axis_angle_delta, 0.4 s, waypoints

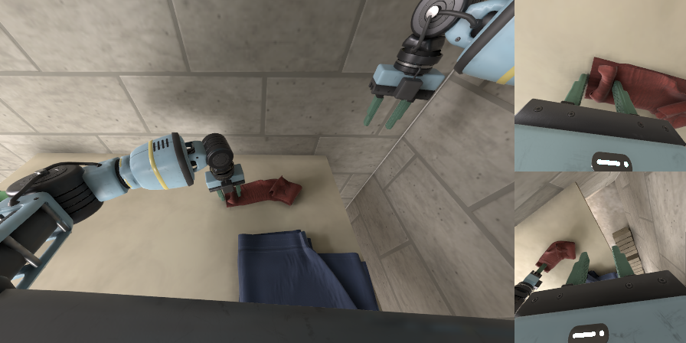R 589 -288 274, -1 1 -100, -22 -98 0, 43. L 518 115 15, 2 -5 -100, 34 -94 5, 47. Base. Head 3 49. Camera 187 4 520, 66 3 -75, 5 -100 0

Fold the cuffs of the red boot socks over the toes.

right position: 0.0 0.0 0.0; rotation: -0.26 -0.41 -0.88 0.3
left position: 0.1 -0.3 -0.2; rotation: -0.09 -0.61 0.78 0.2; gripper: 3.5
base: 0.0 0.0 0.0
head: -0.1 0.0
